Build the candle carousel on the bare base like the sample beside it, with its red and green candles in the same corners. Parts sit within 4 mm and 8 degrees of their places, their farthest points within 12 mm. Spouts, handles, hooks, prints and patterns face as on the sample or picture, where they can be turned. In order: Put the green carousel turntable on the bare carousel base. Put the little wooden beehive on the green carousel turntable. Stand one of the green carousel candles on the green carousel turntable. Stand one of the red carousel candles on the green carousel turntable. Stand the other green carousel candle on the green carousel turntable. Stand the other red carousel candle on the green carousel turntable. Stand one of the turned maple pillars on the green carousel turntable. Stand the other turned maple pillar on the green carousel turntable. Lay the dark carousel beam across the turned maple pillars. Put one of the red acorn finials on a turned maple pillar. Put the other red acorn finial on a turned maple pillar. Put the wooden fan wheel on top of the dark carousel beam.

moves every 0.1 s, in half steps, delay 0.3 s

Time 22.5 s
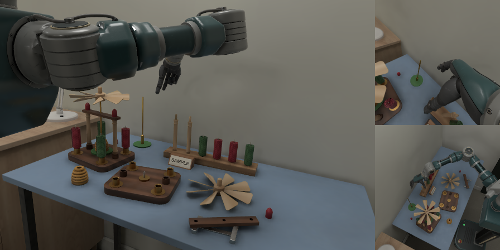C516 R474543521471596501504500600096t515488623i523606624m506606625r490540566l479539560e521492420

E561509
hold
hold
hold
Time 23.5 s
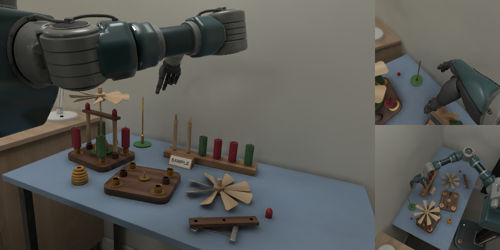C516 R474543521471596501504500600096t515488623i523606624m506606625r490540566l479539560e521492420

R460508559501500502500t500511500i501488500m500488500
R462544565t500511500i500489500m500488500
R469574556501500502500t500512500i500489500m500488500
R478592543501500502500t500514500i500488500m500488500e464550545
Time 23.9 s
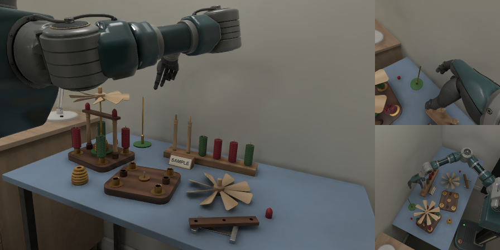C516 R469541529471596501504500600078t515500624i524590626m506594625r490540566l479539560e515492427

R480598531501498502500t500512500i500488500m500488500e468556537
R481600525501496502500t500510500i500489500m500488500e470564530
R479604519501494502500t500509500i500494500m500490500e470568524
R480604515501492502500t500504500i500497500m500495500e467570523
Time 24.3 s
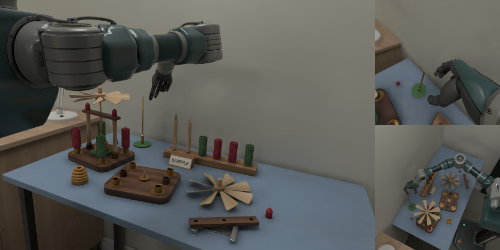C516 R464559539469595500503501600048t515515624i524575626m506579625r490540566l479539560e507501437

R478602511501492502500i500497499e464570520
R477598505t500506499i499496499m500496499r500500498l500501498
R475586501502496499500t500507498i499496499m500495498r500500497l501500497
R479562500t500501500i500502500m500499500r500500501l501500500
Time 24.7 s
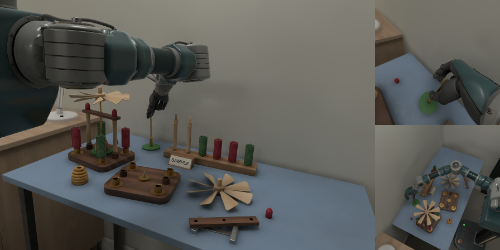C516 R460580543467595498498501600033t515522624i524569625m506570625r490540566l479539560e501515442

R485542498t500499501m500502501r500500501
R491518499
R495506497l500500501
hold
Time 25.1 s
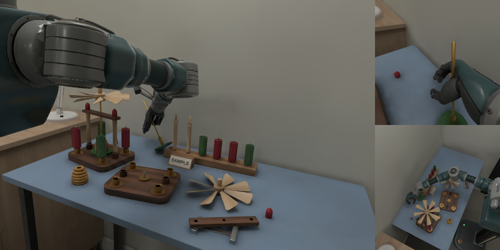C516 R456594544467595498496500600026t515526624i523567625m506567625r490540565l479539558e496524443

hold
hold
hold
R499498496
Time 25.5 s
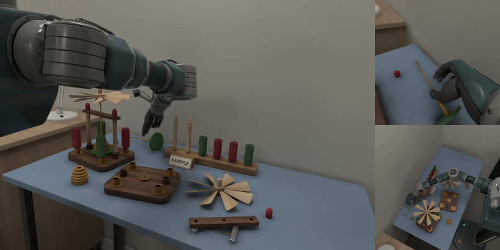C516 R455596544467595499496500600029t515525625i524569625m506569625r490540566l479539560e495526444

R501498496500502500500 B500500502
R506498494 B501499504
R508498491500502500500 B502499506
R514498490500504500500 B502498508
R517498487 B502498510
